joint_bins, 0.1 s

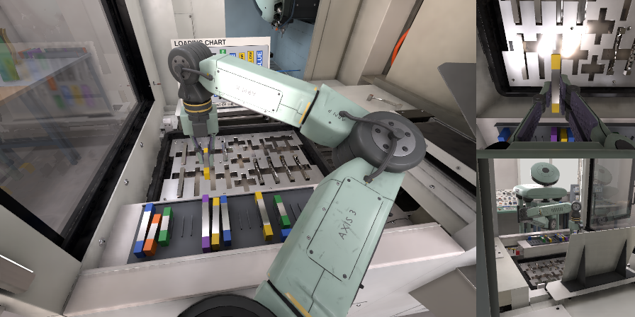R joints 55 109 -71 107 -65 101 58, 657 23 189, -1 0 -100, 0 -100 0, 14. Torso joints 615. Base. Head -8 41. Camera 239 -11 541, 75 -10 -66, -14 -99 0

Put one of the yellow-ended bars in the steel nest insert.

126 123 120 126 121 123 125 0 128 128 128 128 128 128
